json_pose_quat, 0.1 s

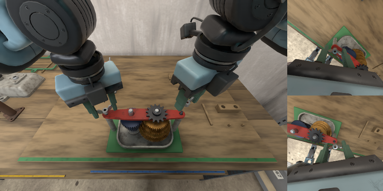R 389 -109 181, 5 2 -100, 49 -87 0, 41. L 387 106 149, 0 0 -100, 50 -87 -1, 41. Base. Head 0 49. Camera 220 0 395, 66 0 -75, 0 -100 0
{"right": {"position": [0.389, -0.109, 0.181], "rotation": [0.005, -0.966, -0.255, -0.027], "gripper": 0.041}, "left": {"position": [0.387, 0.106, 0.149], "rotation": [0.003, -0.966, -0.257, 0.000], "gripper": 0.041}, "base": [0.000, 0.000, 0.000], "head": [-0.001, 0.851]}

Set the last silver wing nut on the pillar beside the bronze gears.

{"right": {"position": [0.387, -0.106, 0.181], "rotation": [0.007, -0.964, -0.263, -0.027], "gripper": 0.031}, "left": {"gripper": 0.001}}
